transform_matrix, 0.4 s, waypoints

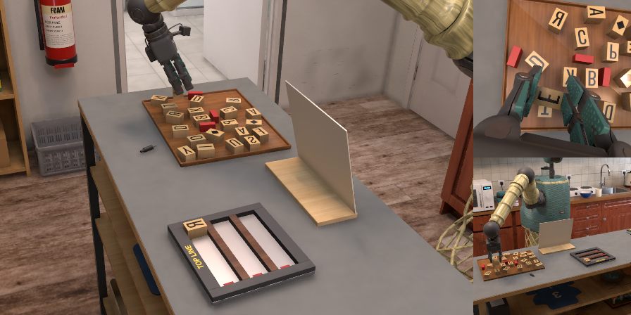R 603 -768 96, -38 16 -91, 39 92 -1, 41. Base. Camera 1303 588 752, -47 -72 -51, -85 53 4
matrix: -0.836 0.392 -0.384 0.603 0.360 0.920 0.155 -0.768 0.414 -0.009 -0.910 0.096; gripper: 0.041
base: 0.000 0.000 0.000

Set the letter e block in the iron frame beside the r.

matrix: -0.686 0.641 -0.345 0.658 0.592 0.767 0.246 -0.634 0.422 -0.035 -0.906 0.099; gripper: 0.031
